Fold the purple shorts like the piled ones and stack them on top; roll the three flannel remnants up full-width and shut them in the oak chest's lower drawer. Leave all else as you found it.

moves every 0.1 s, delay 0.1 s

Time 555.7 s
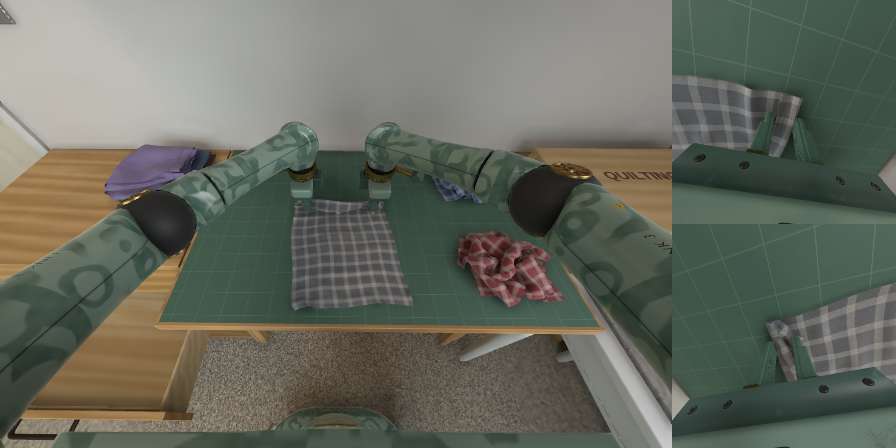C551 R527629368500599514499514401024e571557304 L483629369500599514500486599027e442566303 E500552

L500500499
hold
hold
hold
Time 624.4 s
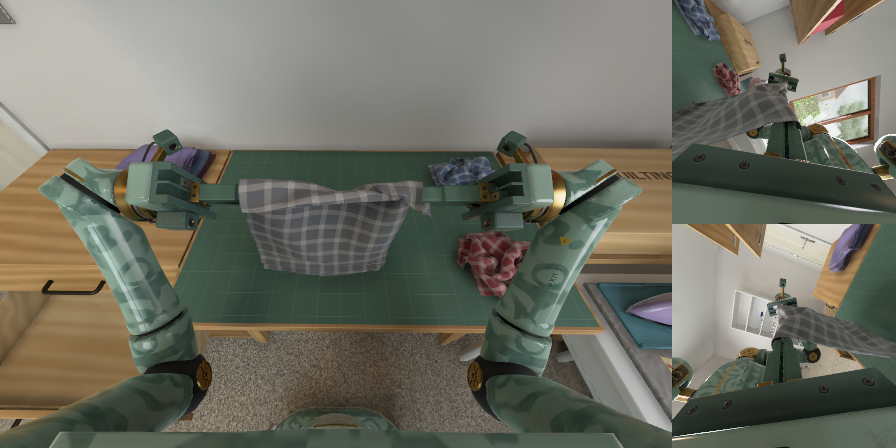C551 R528558308400500501501587550002e564609260 L478558308600500500500413450002e443609261 E500552

hold
hold
hold
hold
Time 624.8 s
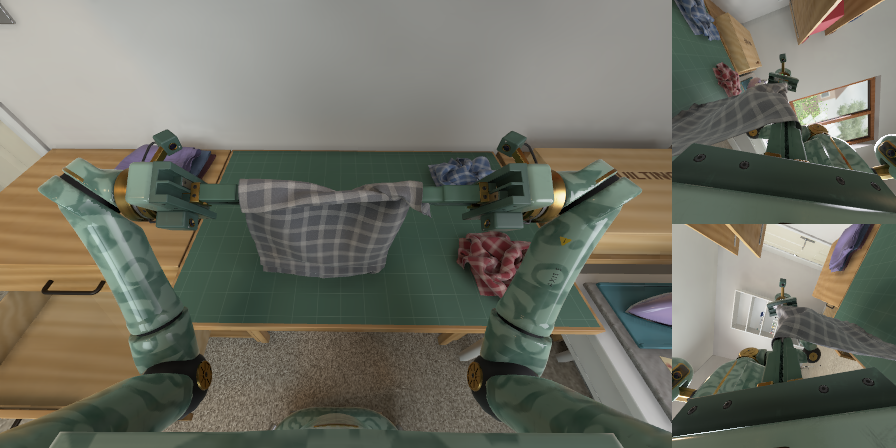C551 R528558308400500501501587550002e564609260 L478558308600500500500413450002e443609261 E500552

hold
hold
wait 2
R500501500 L500501500
R500509505502500500500e503501497 L500510505502500500500e496502496
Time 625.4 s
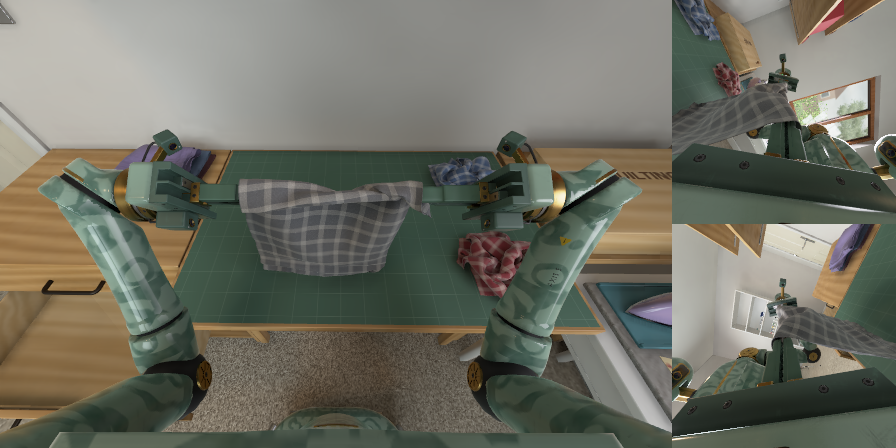C551 R528558308400500501501587550002e564609260 L478558308600500500500413450002e443609261 E500552

R500518510503500499500e505502495 L500519511503500501500e494503494
R501523514504500498500 L499523514504500501500
R501524514504500498500 L499523514504500502500
R501523513504500498500e500501498 L500523513504500502500e500501498
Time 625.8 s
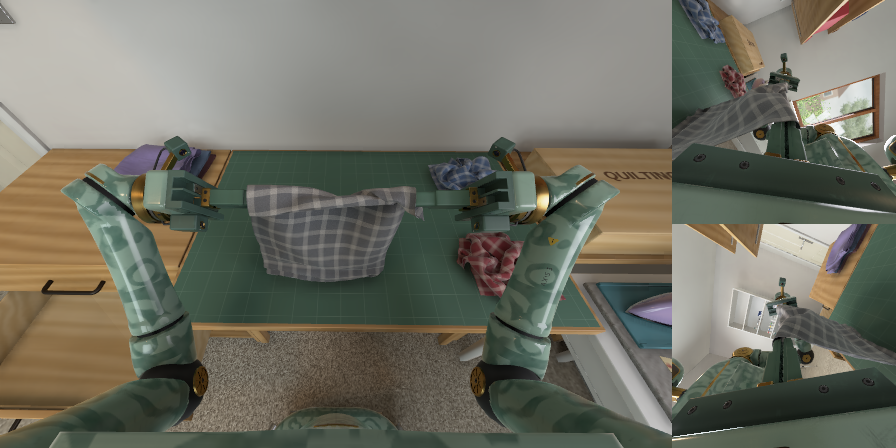C551 R528565311400501500501585553002e565610259 L478565312600501499501415447002e442610260 E500552

R501523513505500498500e503500498 L500523513504500502500e497501498
R501523515506500498500e502499501 L499523514505500502500e498500500
R501523515506500497500 L499522515507500503500
R500522515507500497500 L500522516508500503500
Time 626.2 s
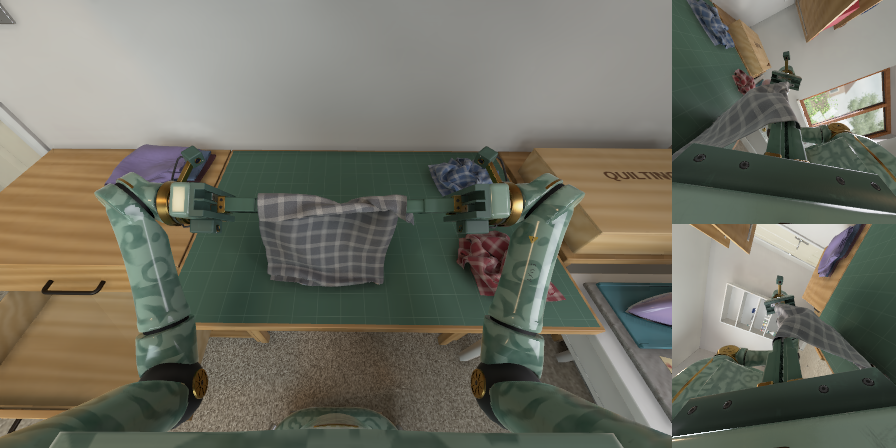C551 R528575317400504500503581559002e565610259 L478575318600504499502419442002e441610259 E500552

R501522515507500497500 L500522515507500503500
R501522516507500497500 L499522515507500503500
R501522515507500496500 L499522515507500503500
R500522515508500496500 L499522516507500503500
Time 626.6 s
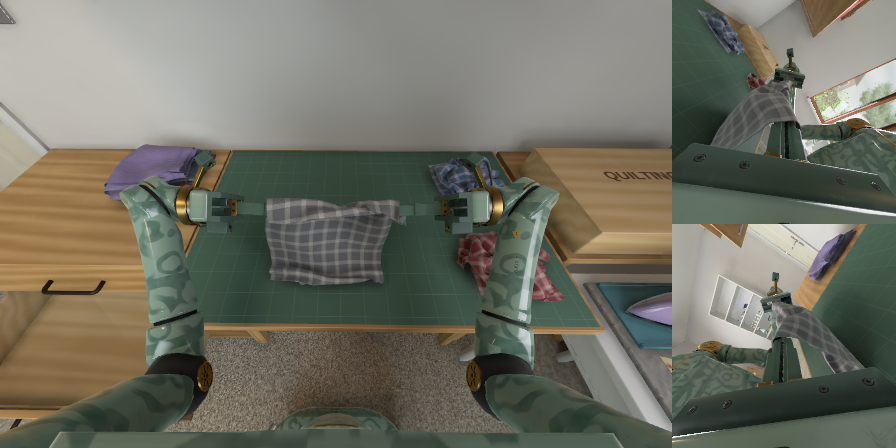C551 R528584324400507500505575566002e564609261 L479584324600508499505425434002e443609262 E500552

R501522515508500497500 L500522516507500504500
R501522516507500497500 L500522515507501504500
R501520515507500497500e490494511 L499520514507500503500
R501512509 L499512509505500502500
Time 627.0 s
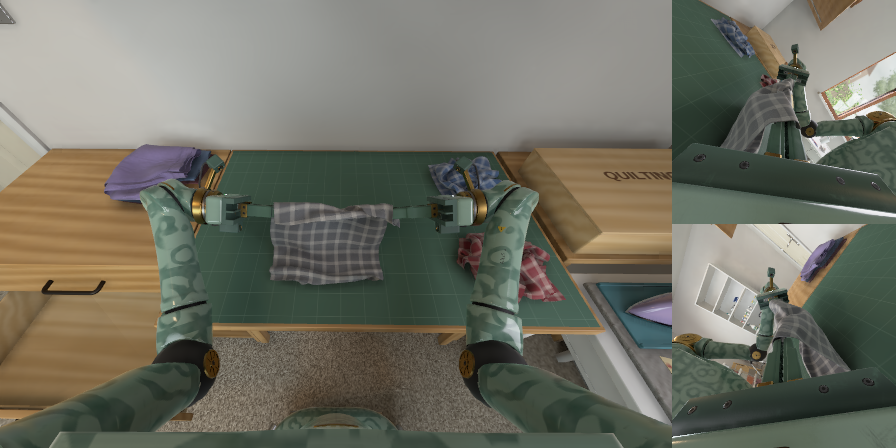C551 R528594330401512500508567574002e561607265 L479594331599512499507433426002e446607265 E500552

R500504503 L499504503
hold
hold
hold
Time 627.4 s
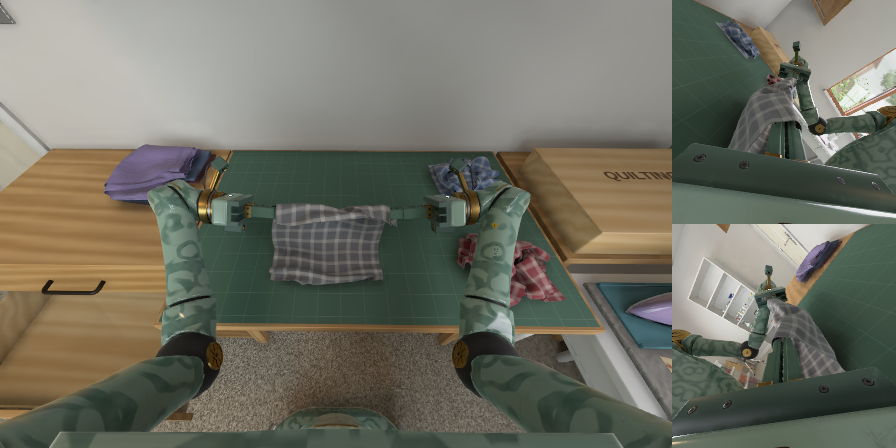C551 R528597333401513500509564576002e559606267 L479597333599514499508436423002e447606267 E500552

hold
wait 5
R501506506499500495500 L500507506499499505500e503496506
R501513513498501490500 L500514513497499510500e503493512
R500516517497501488500 L500516517496499512500e499492514
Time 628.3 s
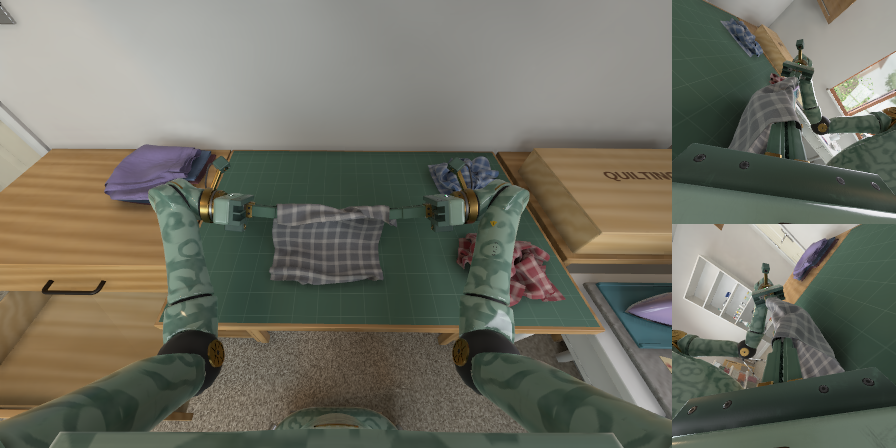C551 R528599335402518500512564576002e559606268 L479599335598518500512436424002e447606268 E500552

R500517516496501487500 L499516517497499512500e495493513
R500516516497502487500e503492512 L499516516497498512500e497492512
R501516516497502488500 L499517516497498513500
R501516516497502488500 L500516516497499513500
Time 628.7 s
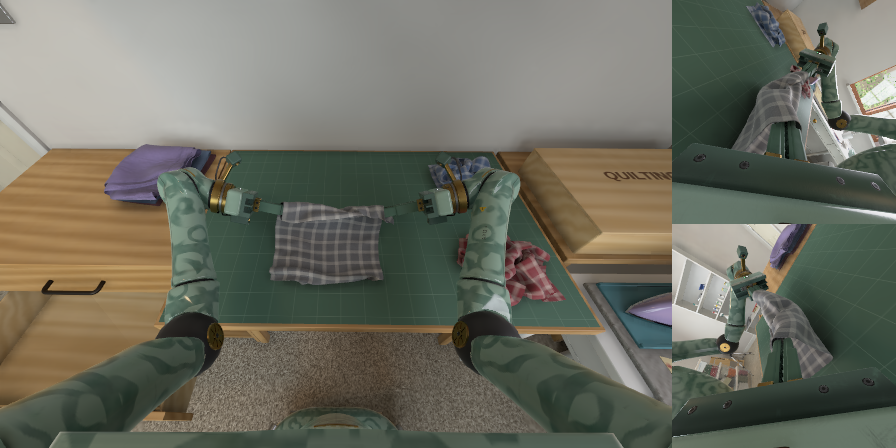C551 R528607342406535500524565572002e559602273 L479606342594534500524435428002e447602273 E500552

R500516516497502488500 L500516516497499513500
R500515516496503488500 L499516516496497512500
R500515515495504488500 L500515516495496512500e500492510
R500514515494504488500 L500515516495495512500e498492510
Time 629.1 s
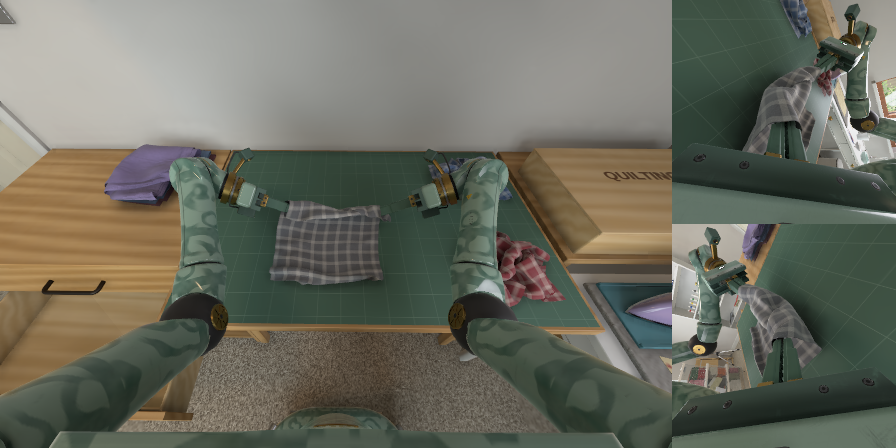C551 R528613348413550500537564567002e558598279 L479613349587550499536436433002e448598279 E500552

R500514515494505488500 L499515516495495512500
R500514515495505488500 L500514515495495512500
R500514514495504488500 L500514513495496512500
R500512507497503489500 L500512507496497511500
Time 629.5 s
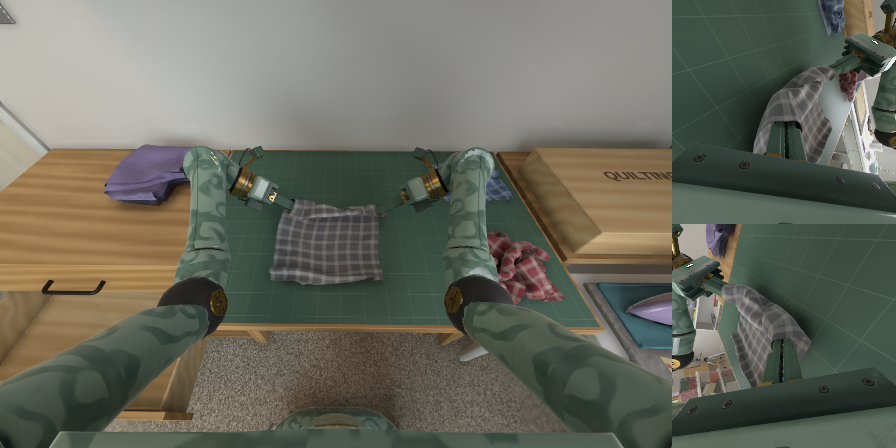C551 R528620355423564500551562559002e556593284 L479619355577564500551438440002e448594284 E500552

R500510499499502490500 L500510500498498510500
R500509495499502490500 L501509495499498510500
R500507495499501491500 L501508494500499509500
R499505496 L500505497500500506500
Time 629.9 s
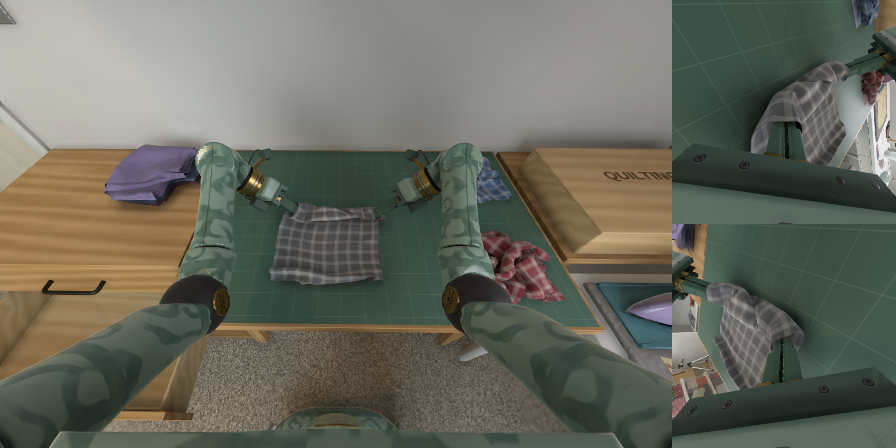C551 R528624355433575500562555556002e555592284 L480624355567574499561444444002e449593285 E500552

R499502498500500498500
L500499499
hold
hold
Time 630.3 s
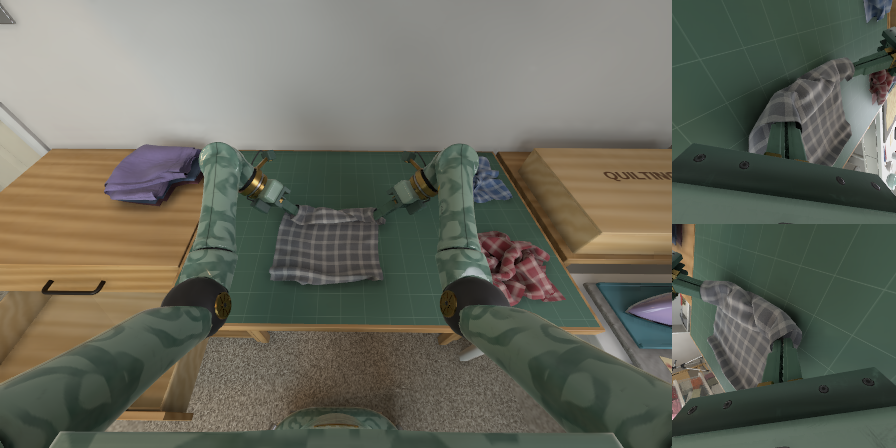C551 R527625354436577500564553556002e554593283 L480625355564577499563447444002e450593284 E500552

R501499497 L499500497
R501500495500500500510 L499500495500500500507
R501501496500500500507 L499500496
hold
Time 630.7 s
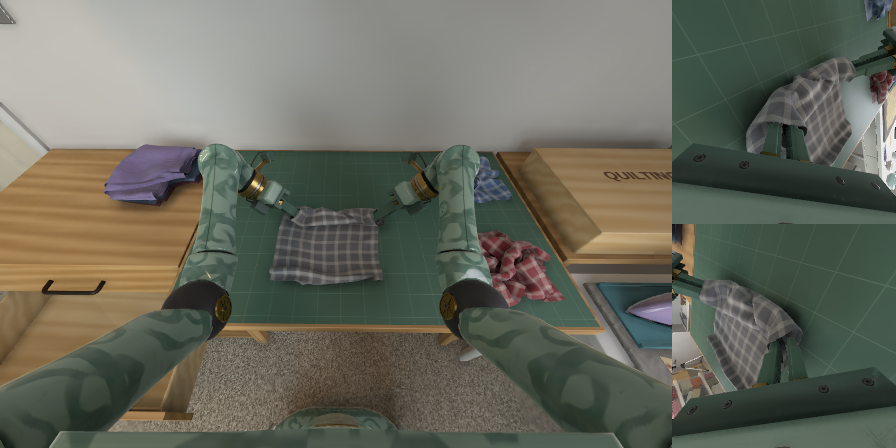C551 R528625353436577500564553556012e554594283 L479625353564577499563447444008e450594283 E500552

R500500500500500500497 L500500500500500500497
R500499499
R500499499500500500506 L500499499500500500506
hold
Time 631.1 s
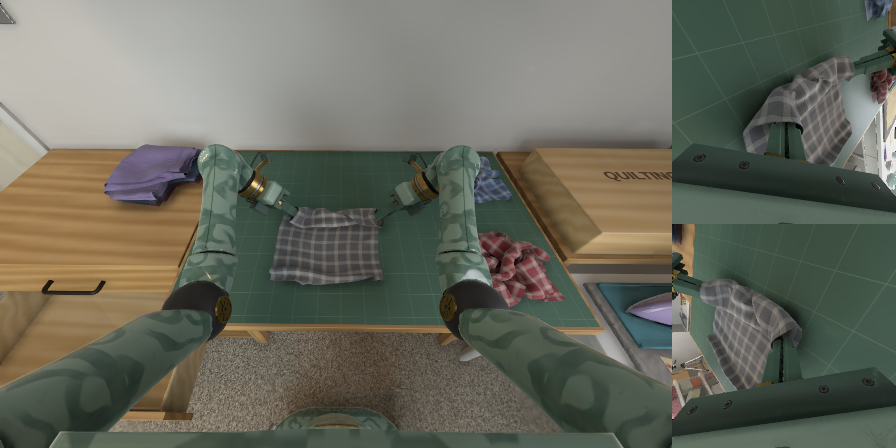C551 R528625353436577500564553556002e554594282 L479625353564577499563446444002e450594283 E500552

hold
R501499500 L500499500
R504496500 L496496500
R508493499 L492494500
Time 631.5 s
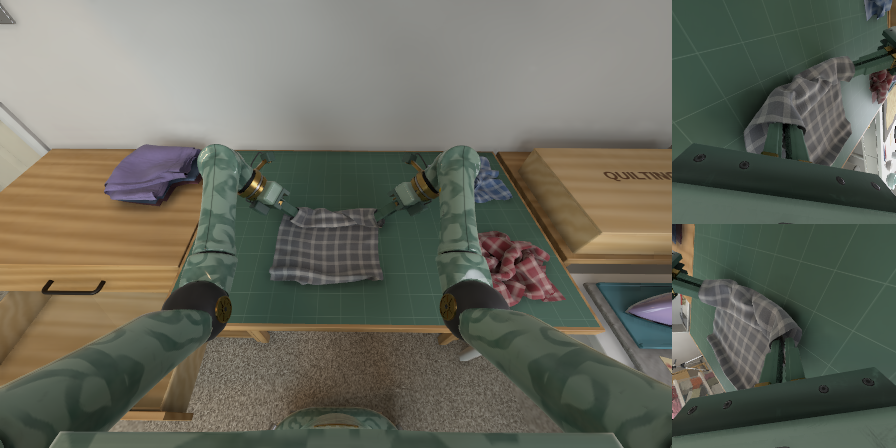C551 R528625353436577500564554556006e554594282 L479625353564577499563446444007e450594283 E500552

R510492499 L489492499
R511492499 L489492499
R511492500 L490492499e499499501
R511491500500501500504e512500502 L490492499500499500503e498499502
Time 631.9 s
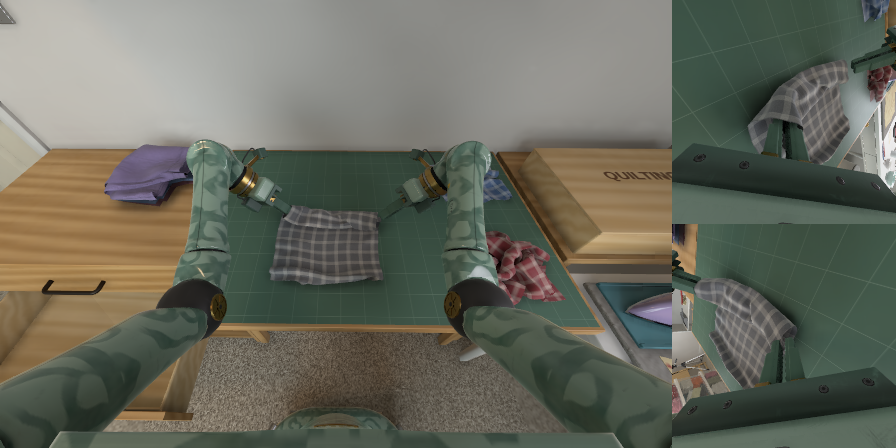C551 R532622353436577500564554556006e556594283 L475622353564577499563447444007e448594283 E500552

R510489500498502499500e517500501 L490489499498498501500e491499502
R510487499497504498500e520499501 L489487499497496502503e483499502
R510485499496505498500e522498502 L489485499496495502500e478499502
R510486498496505498500e522498502 L491487498495495502500e478498502
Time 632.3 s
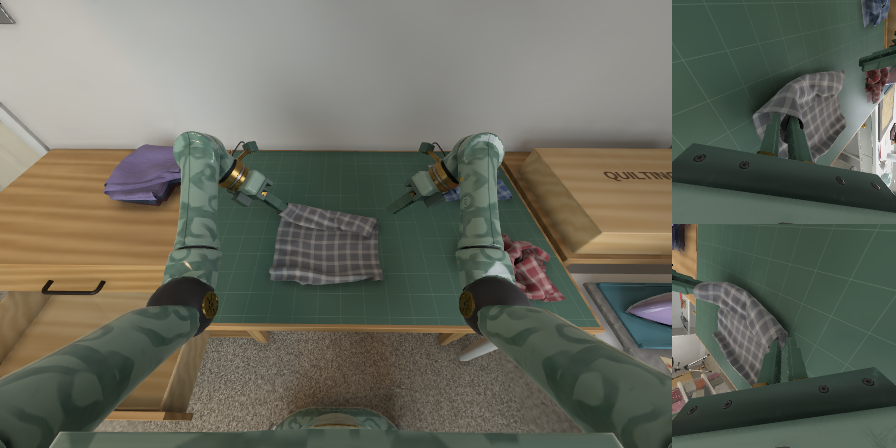C551 R536618353437578501567554551010e562594284 L470617353563578500567446448012e444594284 E500552

R506491499497503499500e515498501 L494491499e486498502
R502496499499501500503 L498496499499499500500e494499500
hold
hold
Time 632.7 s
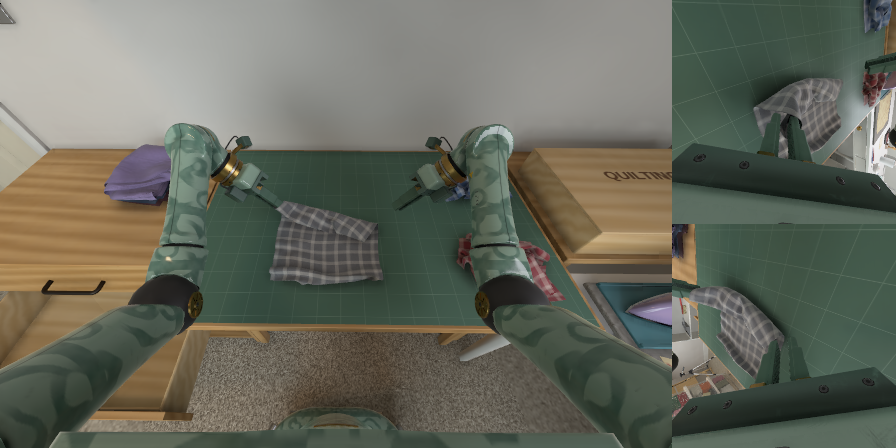C551 R539615353438579500570554547013e568593284 L468614353562579500569446453012e438593285 E500552

L500500500
hold
hold
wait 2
L504503498500500502500
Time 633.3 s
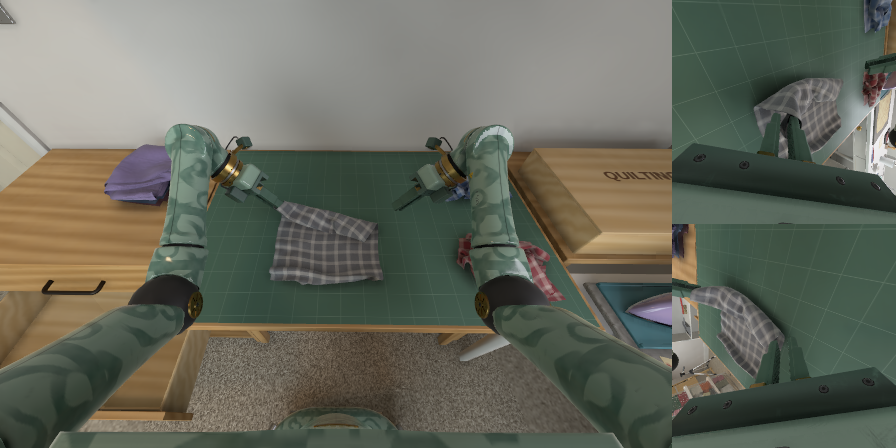C551 R539615353438579500570554547013e568593284 L468614353562579500569446453012e438593285 E500552

L509508496500500504500
L512510494500500505500
L512510494500500505500
L511510495500500505500
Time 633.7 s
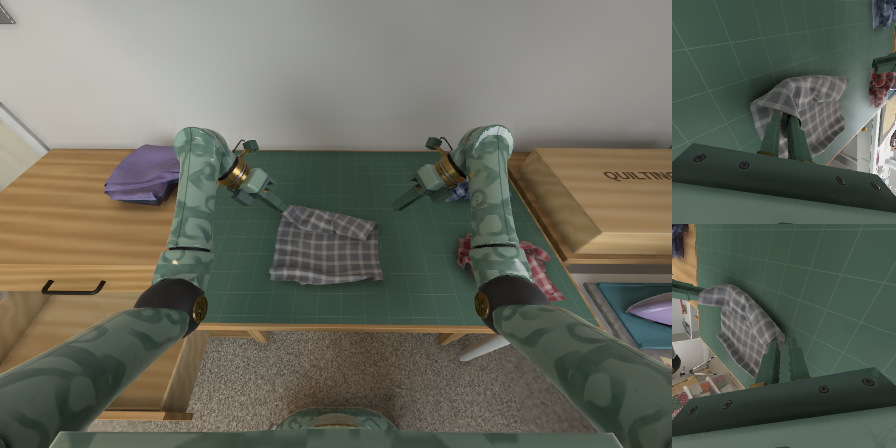C551 R539615353438579500570554547013e568593284 L471617352558581500572449453012e440594283 E500552

L511510495500500505500
L509510495500500509500
L506511496501500514500
L504511496501500516500
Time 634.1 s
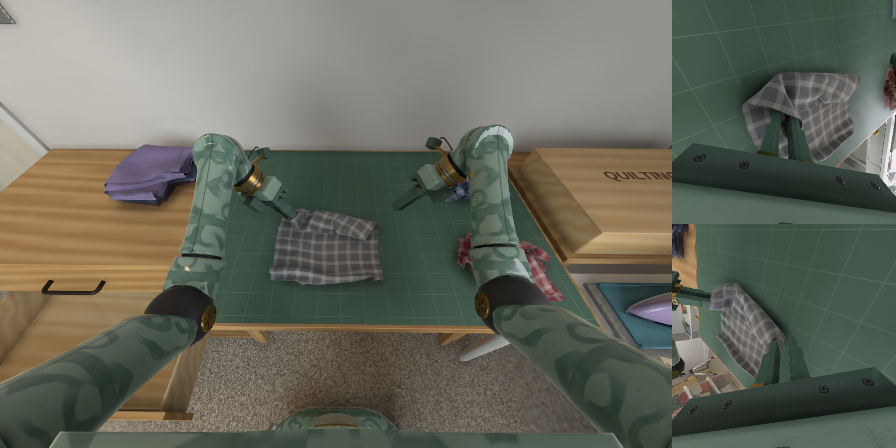C551 R539615353438579500570554547013e568593284 L476622350550586499576455453012e444596282 E500552

L504510496500500517500e512500500
L499504497500499517500e511497502
L495497499500499516500e508495505
R500499500 L492494500500500515500e506494506
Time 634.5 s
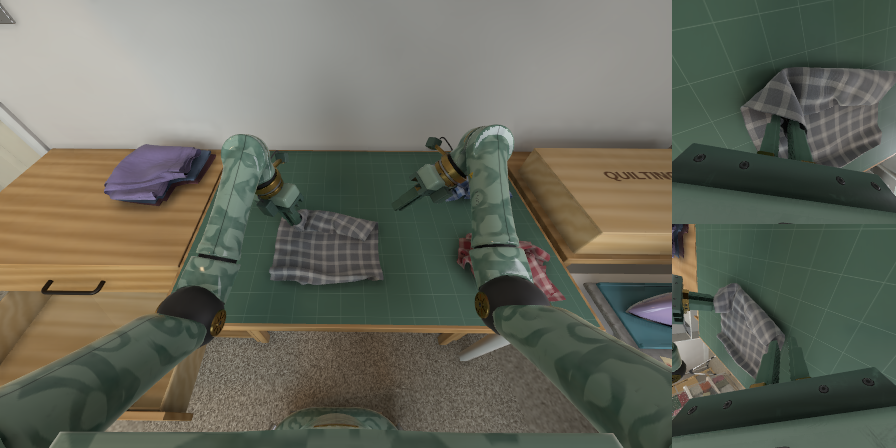C551 R539615353438579500570554547013e568593284 L477625349528596500585475453012e448596282 E500552

L492493500500500514500
L493488500500500509500
L495484499e502495505
L496482499e491494507
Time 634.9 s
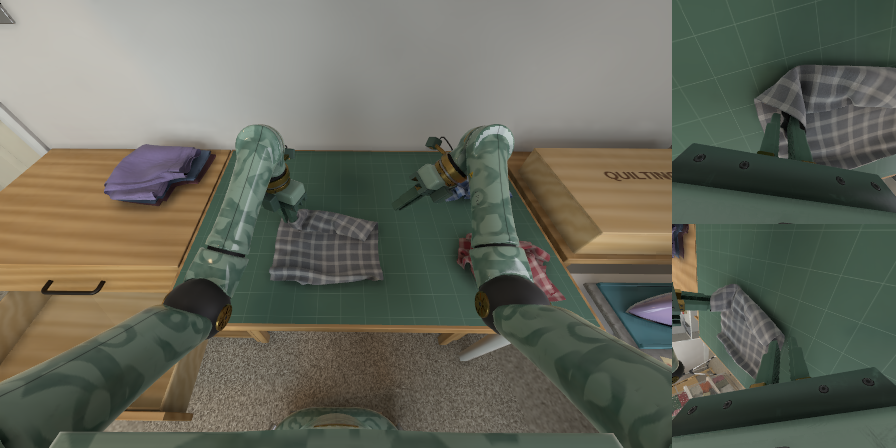C551 R539615353438579500570554547013e568593284 L473622349510600500588492453012e450593284 E500552

L496483499e476491511
L497490499e477493509
L498496499499500500500e489496504
hold
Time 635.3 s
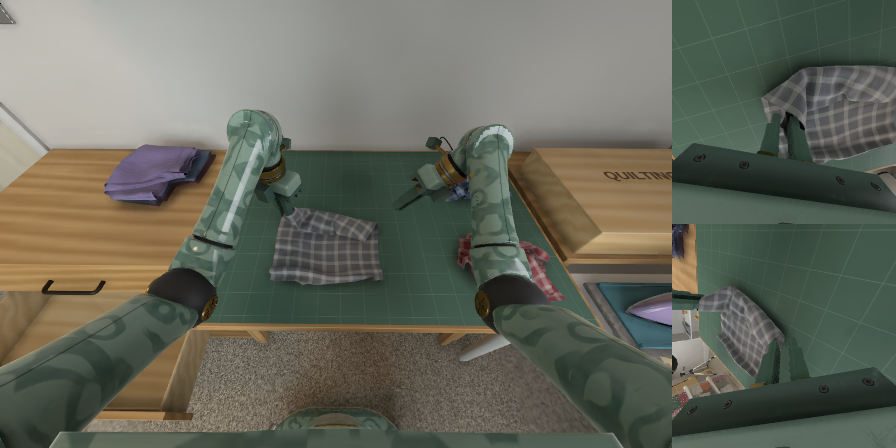C551 R539615353438579500570554547013e568593284 L472616349509600501588492453012e444591287 E500552

hold
L500500499
L500501499500499500514
L500503499500495500500e498501499
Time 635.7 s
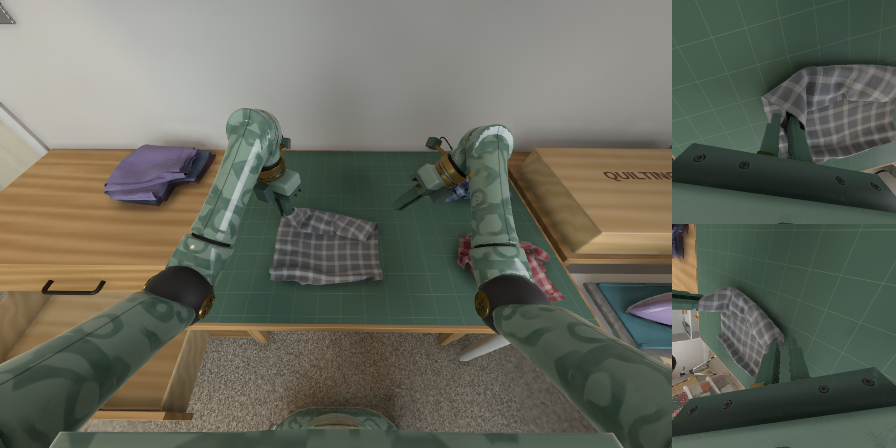C551 R539615353438579500570554547013e568593284 L472616349509600500588492453012e443590287 E500552

L500504499500492500526e496501500
L500505500499491500500e495501500
L500505500499492500500e496500500
hold
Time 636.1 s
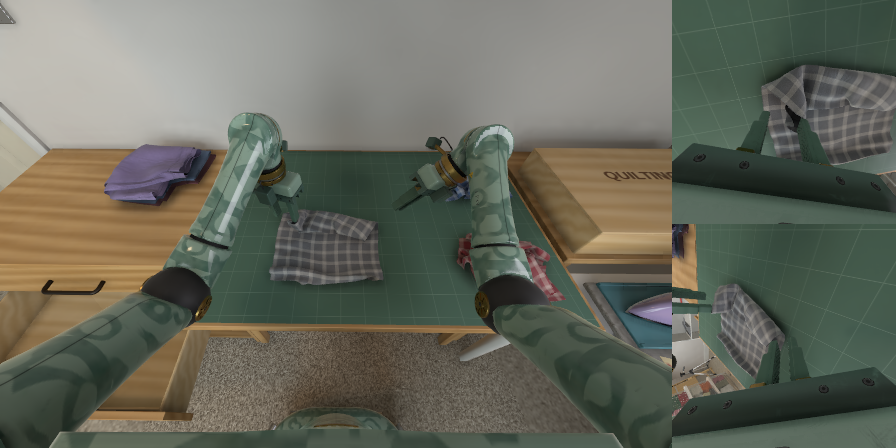C551 R539615353438579500570554547013e568593284 L472618349509600500593492463040e442591287 E500552

hold
hold
hold
R499496497497505497500e507502498 L500495498500496500500e491497503
R497493494494510495504e513502497 L499490497500492501500e482492506
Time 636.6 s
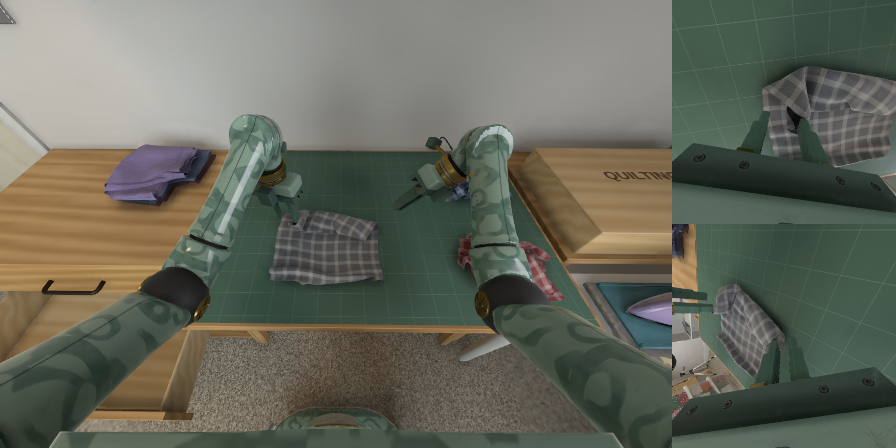C551 R539615353438579500570554547013e568593284 L472618349509600500593492465040e442591287 E500552

R496491492492513494500e513501497 L498487496499490502500e478488509
R496491492492513494503e510499498 L498487496499490501500e478486509
R496492492492512494500e513497500 L498488497499490501500e478485509
R497492492493512493503e518494502 L498488497499491501500e479483509
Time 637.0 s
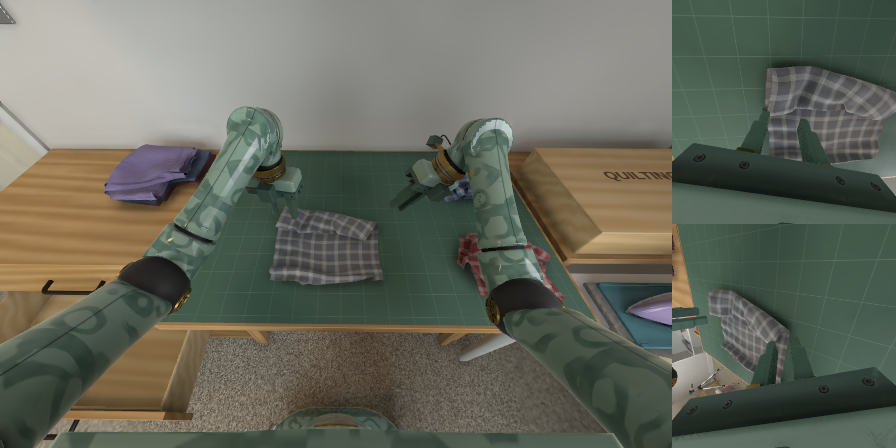C551 R537612350445584502580552529020e573593283 L472614348507600501597494477040e433587290 E500552

R497491492493512494500 L499488496499491501500e481482509
R497491492492512494500 L499488496499491501500e482481509
R496491492492512494500 L499488496499490501500e483480509
R496492492493512494506 L499489496499490501500e485481508
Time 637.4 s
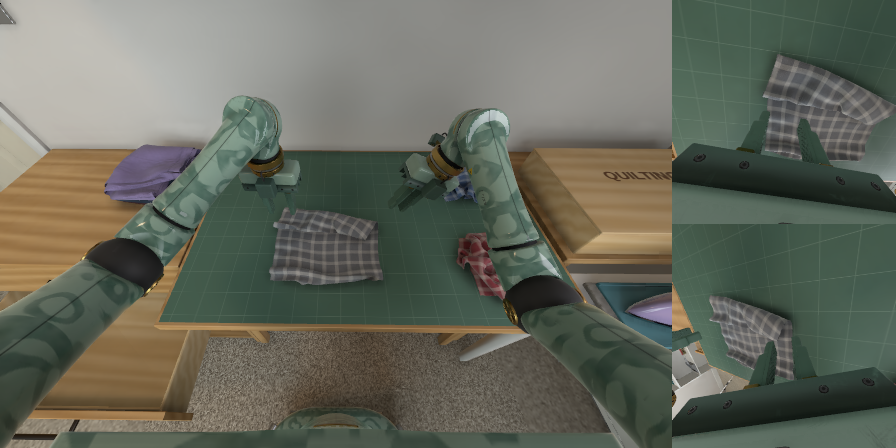C551 R536608347454589502588546509023e579591284 L471609346505600501599495491040e425579294 E500552

R496494491493514494500 L500492493499487501500
R497498489494516495503 L501497489499484500500
R497499488495516495500 L501499488500483500500
R497500487495516495503 L502500487500482501503
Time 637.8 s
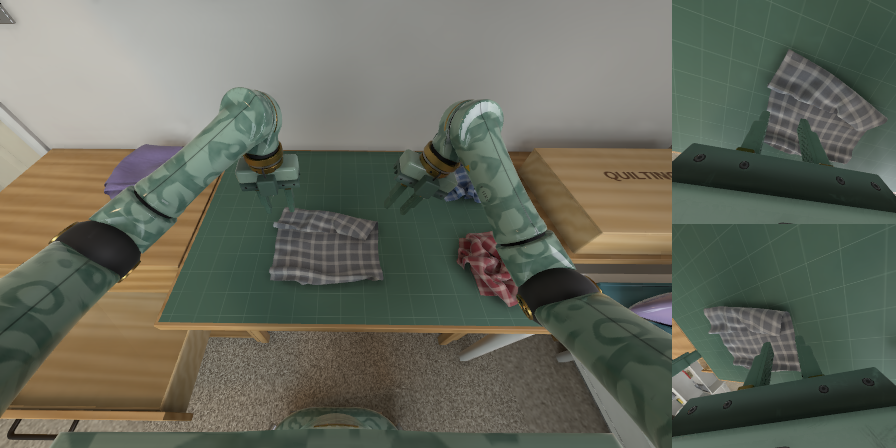C551 R534606344462593502592538486032e583588285 L471606344503600500599497510040e420573296 E500552

R497499488495516495500 L502499487499482501500
R497500488494516495504 L502500488499482500500
R497500488494516495500 L502499488499482500500
R497499488495517495503e506494502 L502500487499483501500
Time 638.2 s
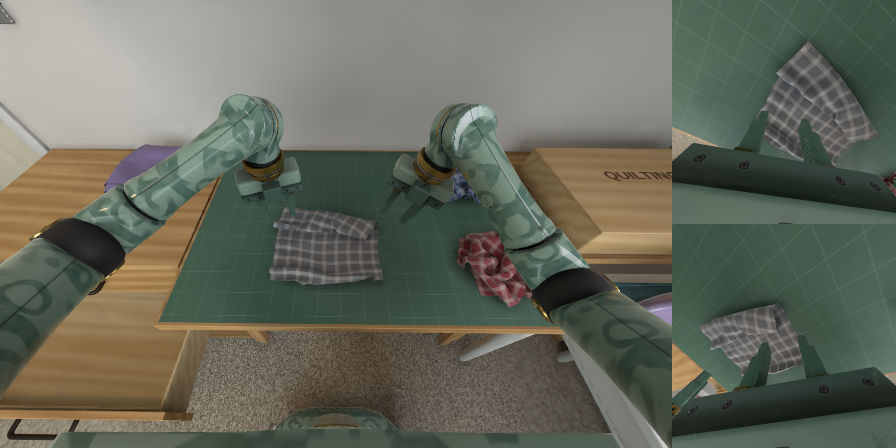C551 R533606338470595503588529462039e588586285 L472606339502600501593498536043e416571296 E500552

R498499488495517495500 L502500487499483501500
R497499487495516495503 L502499488500482501503
R497499487495516495500 L502499488500482501500
R497500487495517495500 L502500487499482500500
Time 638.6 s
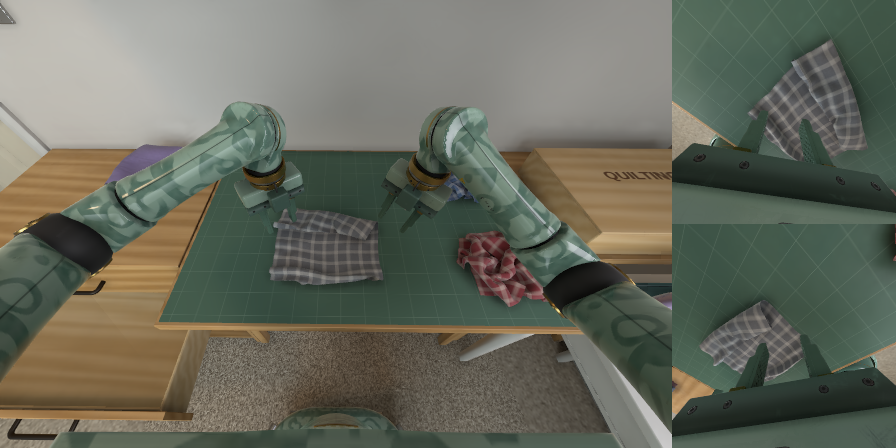C551 R532606334478598502578519441045e591583286 L473606334501600501581499558046e413569296 E500552

R496502487496517496500 L503503487499482500500
R495506487497517496500 L504506487500482500500e498502498
R495507487498518497500 L504507487500482500500e499504498
R495508487498518497503 L505507486500482500500
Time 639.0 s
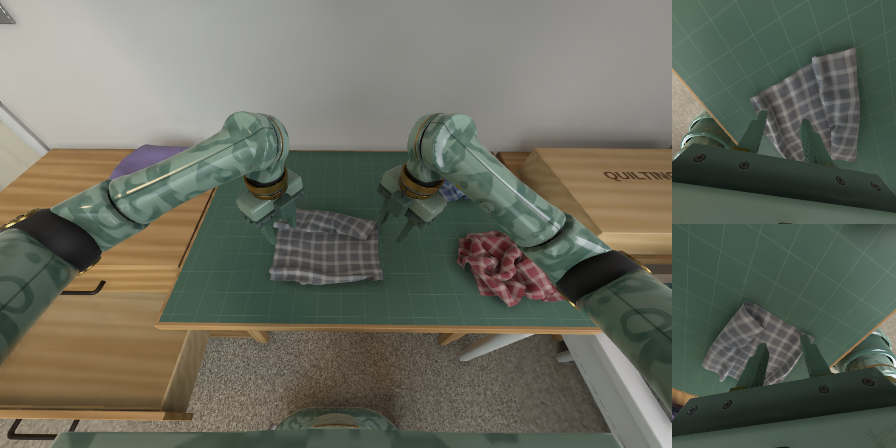C551 R530607328485599501562510422045e593579288 L474607329500600501563500577046e411568296 E500552

R495508487498518496500 L505507486499483500500
R495507487498518496500e498499501 L505508487499483500503
R495507487498517496500 L505508487500482500500
R495508487498517497500 L505507487500482500500
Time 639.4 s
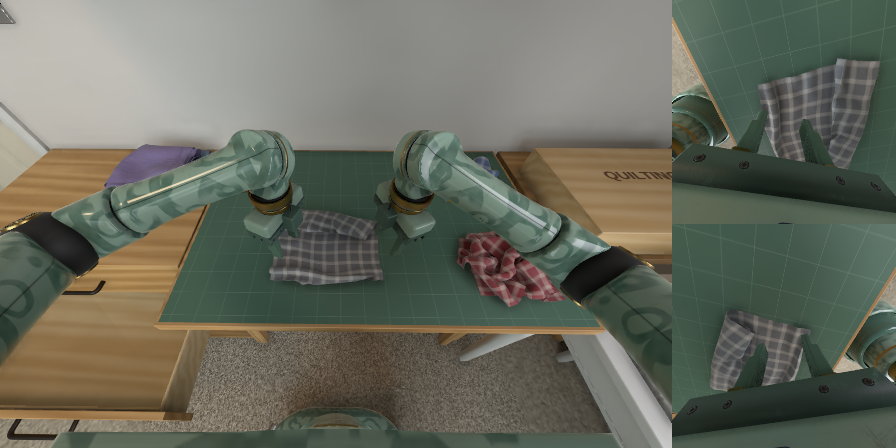C551 R528611323491600502540506408048e593579288 L476610323500600500541500591049e411568295 E500552

R495507487499518497500 L504507486500483500500
R495507486499518496503 L504507487500483500500
R495507486498518496500 L505508486500482500500
R495507488498516497500 L505507487500483500500
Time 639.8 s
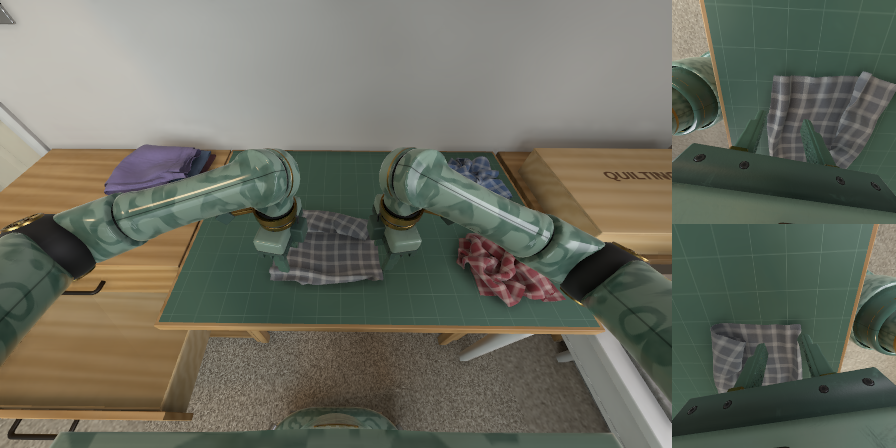C551 R526614318497600502515502401050e593577289 L478614318500600501516500599049e410569294 E500552

R497504492499510498500 L503504492500489500500
hold
R500499499500501500500
hold
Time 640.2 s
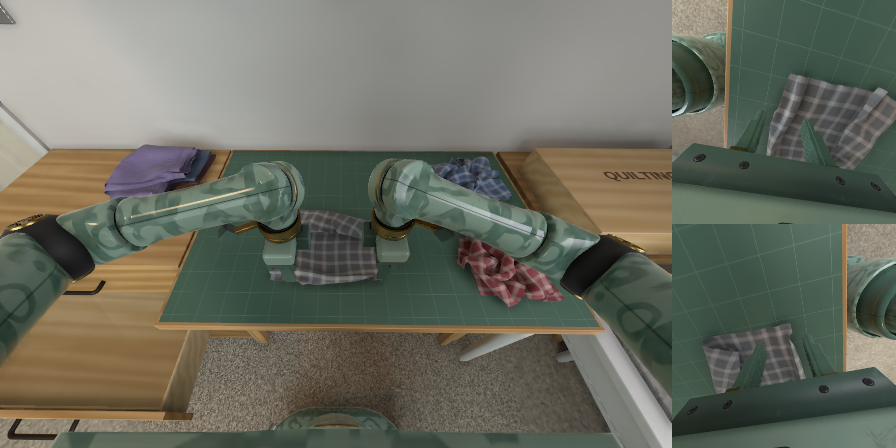C551 R525616314500600501500501400051e592576291 L479616314499600501500499600049e410569294 E500552

hold
hold
R496505500500500500497 L495505501e497508495
R493510500500500500495 L490510502500500500497
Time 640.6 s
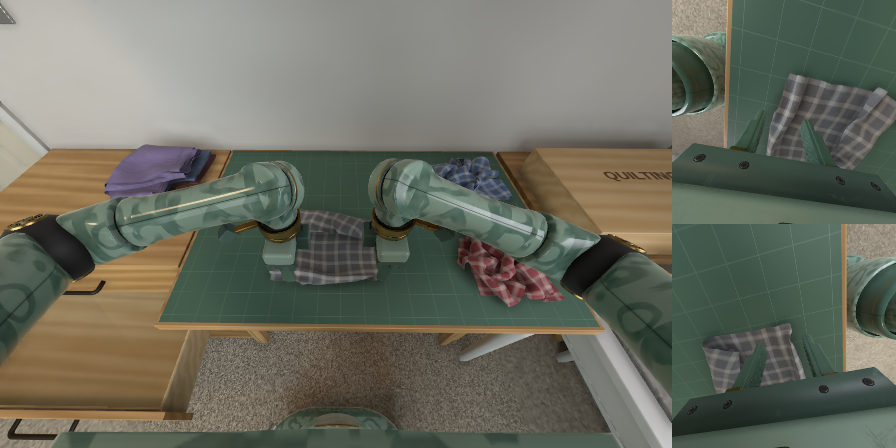C551 R525616314500600501499501400051e592576291 L479616315500600500500500600049e410569294 E500552

R491513500 L487513502501500500500
R491512501501500500500e490513495 L487512503
R491513501 L487512503
R492512501502500500500 L487513503501500500500
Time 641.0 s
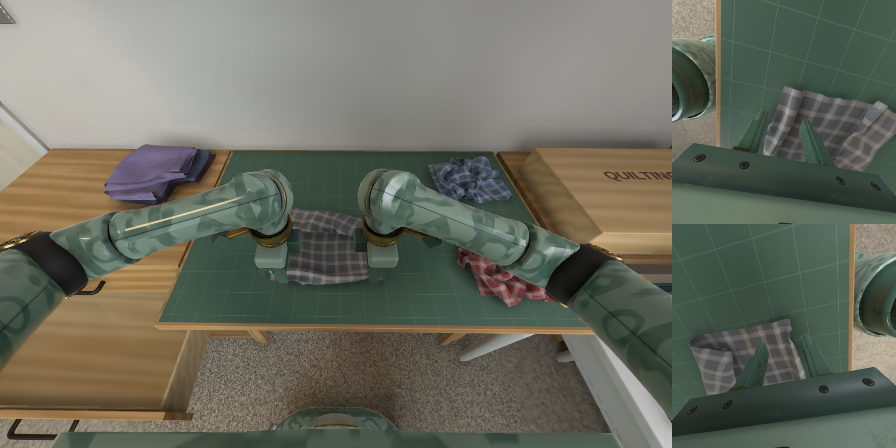C551 R521621315500600501499501400046e588580290 L474621316500600501500499600046e407573291 E500552

R495514500 L492514502
R498515499 L498515500501500500497
R500516499 L500515499500500500497
R500515500 L501515499
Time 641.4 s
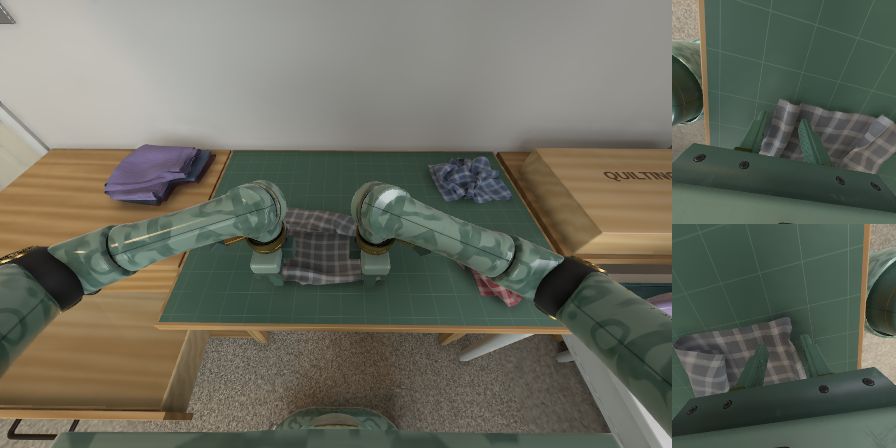C551 R519628315500600502499502400046e586584287 L471627316500600502500498600043e405576287 E500552

R500509500 L500510500
R500503499
hold
hold
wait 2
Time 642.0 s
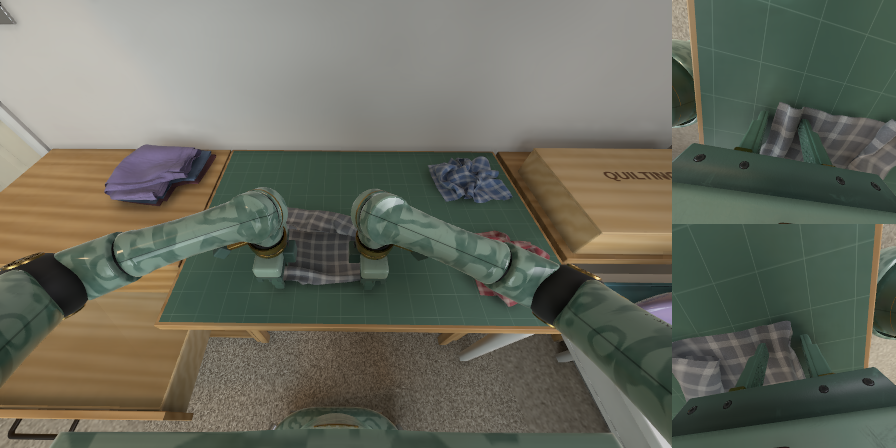C551 R519631315500600502499502400046e585587286 L471630317500600502500498600043e405579286 E500552

R500501500500500500491 L500502499500500500494
hold
L500502499
hold
hold
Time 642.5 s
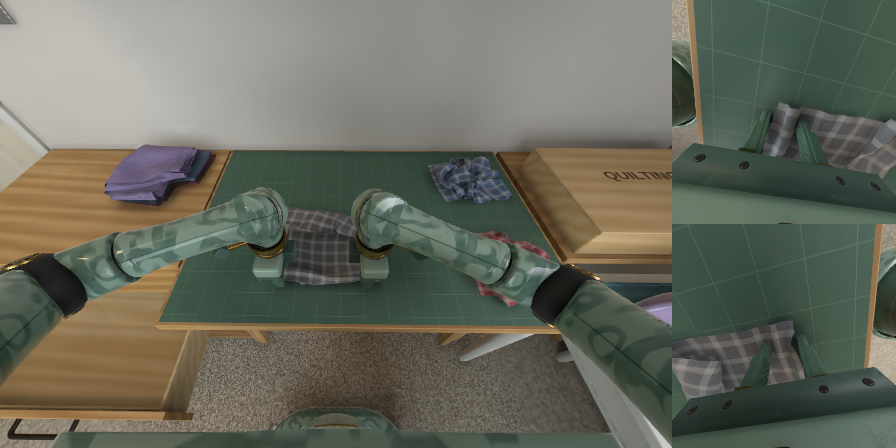C551 R519631315500600502499502400037e585587285 L471630317500600502500498600037e405579286 E500552

R500501499499500500493 L500502499499500500493
hold
R500501499 L500502499499500500497
hold
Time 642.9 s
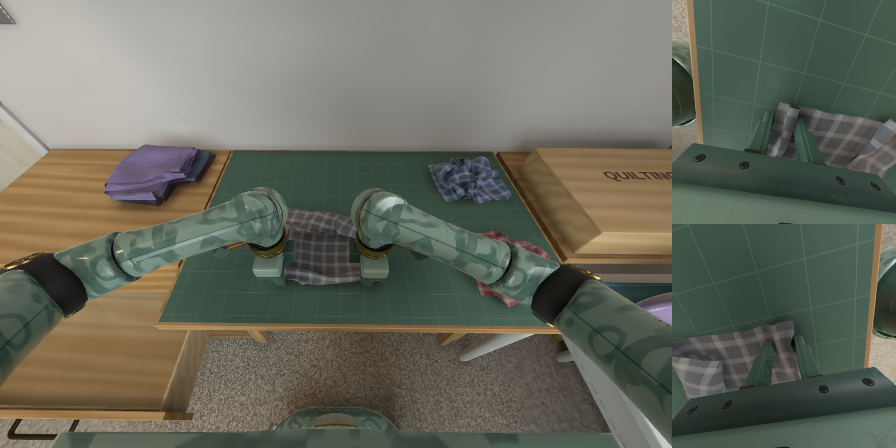C551 R519631315500600502499502400030e585587286 L471630317500600502500498600028e405578286 E500552

L500502498
hold
R500501499500500500490 L500502498500500500493
R500501499500500500490
hold
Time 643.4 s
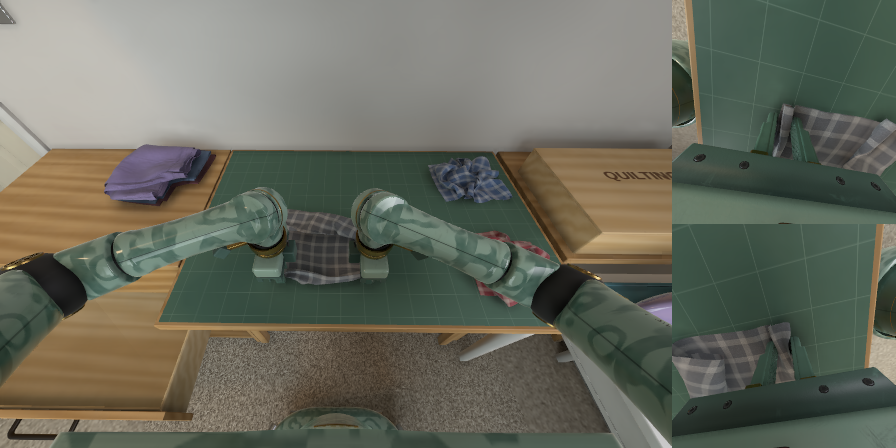C551 R519631315500600502499502400020e585587285 L471630317500600503500497600021e405579286 E500552

hold
R500501499499500500493 L500502498499500500492
hold
hold
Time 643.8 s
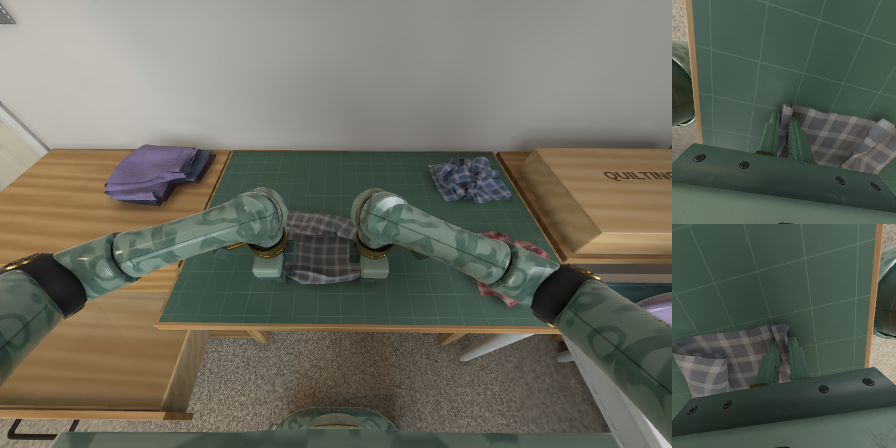C551 R519631315500600502499502400014e585587285 L471630317500600503500497600014e405579286 E500552

hold
R500501499500500500495 L500502498499500500494
hold
hold
hold
